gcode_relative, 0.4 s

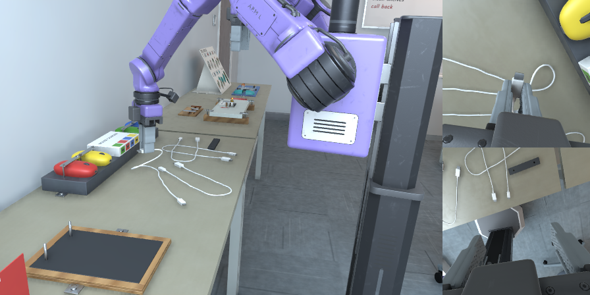R 356 -232 350, 0 0 -100, 0 -100 0, 94. L 518 78 85, 0 2 -100, 80 -61 -1, 15. Base. Camera 22 977 413, 29 -91 -30, -95 -31 4

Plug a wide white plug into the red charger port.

T2 G91 G1 X42.8 Y-59.7 Z-11.7 A-0.1 B-0.2 C-29.8 S0.0
